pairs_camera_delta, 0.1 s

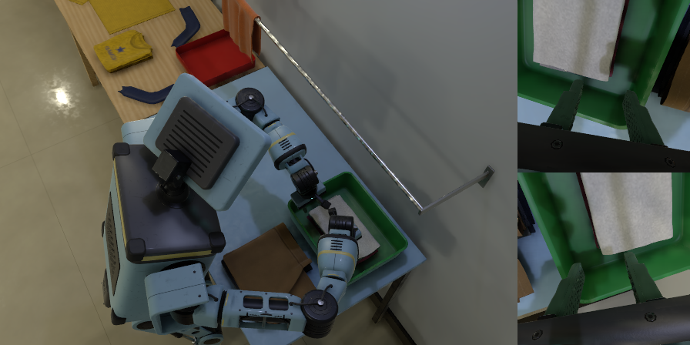R 287 254 1719, 20 44 88, 84 -54 8, 48. L 186 114 1814, 20 45 87, -84 53 -8, 47. Base. Camera 1730, -1 -55 -84

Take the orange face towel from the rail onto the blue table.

R: position x=-2 y=-12 z=-19 rotation rx=+2.6 ry=+3.8 rz=-2.5 grip=+7 | L: position x=-1 y=-12 z=-19 rotation rx=+2.7 ry=+3.7 rz=-2.4 grip=+8 | base forward=+0 left=+0 turn_left=+0.0
